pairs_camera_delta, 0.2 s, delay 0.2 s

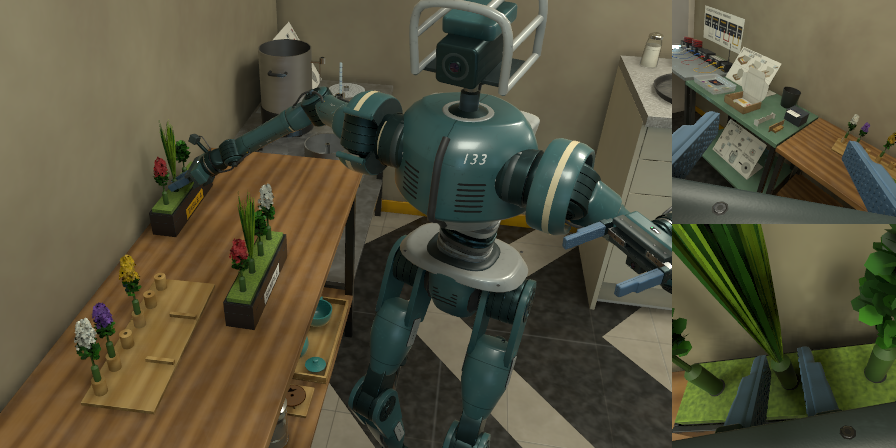R -470 -116 1922, -85 40 35, 9 -54 84, 26. L 397 61 1007, -92 30 -25, -38 -55 74, 110. Base. Camera 1080, 0 -83 -56

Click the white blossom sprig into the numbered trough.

R: position x=+19 y=-2 z=-4 rotation rx=-0.1 ry=-0.2 rz=-0.4 grip=+10 | L: position x=+0 y=+0 z=+0
